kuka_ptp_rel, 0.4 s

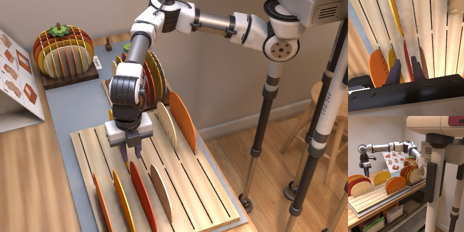R joints 29 102 -90 91 -78 90 -28, 765 165 161, 0 0 -100, -100 -1 0, 25. Torso joints 680. Base. Camera 926 901 1016, -26 -68 -69, -94 35 1

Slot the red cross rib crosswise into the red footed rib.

PTP_REL {A1 0.04, A2 -2.00, A3 -2.10, A4 0.92, A5 -2.08, A6 -2.21, A7 0.52}
